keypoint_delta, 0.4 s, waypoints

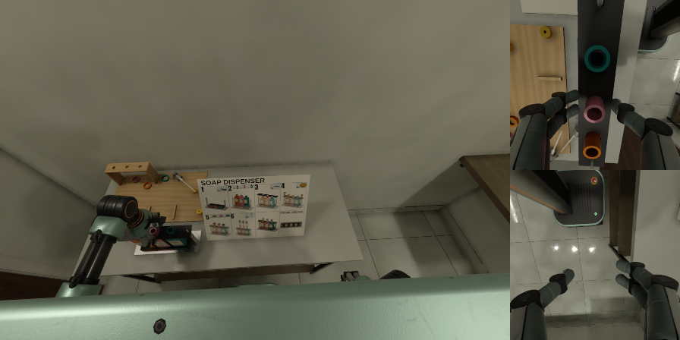R 299 728 21, 0 100 0, -5 0 100, 59, tips 0 -39 145, 12 38 146, -12 38 146. L -369 733 220, 0 100 2, 5 2 -100, 42, tips 0 30 145, 12 -29 146, -12 -29 147. Base. Camera 1685, 0 83 56, 100 0 0

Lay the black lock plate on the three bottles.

R500500500500500496499500505t500500500i500501500m500501500 L500500500500500493500500507t500504500i500495500m500496500 B500500500
